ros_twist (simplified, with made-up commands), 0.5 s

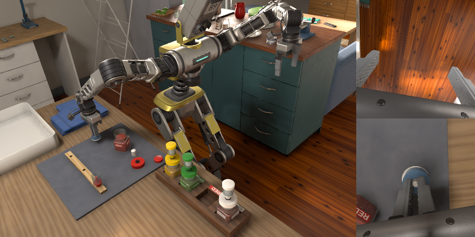R -90 -531 62, 0 0 -100, -100 -7 0, 9. L 475 141 332, 0 0 -100, 0 100 0, 110. Base. Camera 1089 -933 894, -66 51 -56, 65 76 -8

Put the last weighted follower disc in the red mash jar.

right_twist: {linear: {x: 0.117, y: 0.054, z: 0.174}, angular: {x: 0.00, y: 0.00, z: 0.27}}
right_gripper: {position: 0.006}
left_twist: {linear: {x: 0.000, y: 0.000, z: 0.000}, angular: {x: 0.00, y: 0.00, z: 0.00}}
left_gripper: {position: 0.110}
cmd_vel: {linear: {x: 0.000, y: 0.000}, angular: {z: 0.000}}
